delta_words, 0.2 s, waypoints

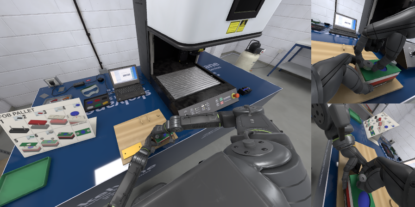R 11 643 297, 0 100 -1, -97 1 23, 16, tips 12 25 104, 19 54 104, 4 55 104, -9 34 52, -18 33 47. L 14 683 301, 75 55 37, 44 0 -90, 53, tips 12 -8 104, 20 -74 105, 5 -73 105, -8 -36 47, -19 -35 43. Base. Head -26 47. Camera 723, 0 73 68, 100 0 0

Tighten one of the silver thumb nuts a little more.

R left 1 up 1 away 1 cw 14 close 16t506539478i498480492m500481491r500500498l501501498 L near 1 tipaway 0 close 16t504454484i498527496m500526492r500500501l500499500 B500500500
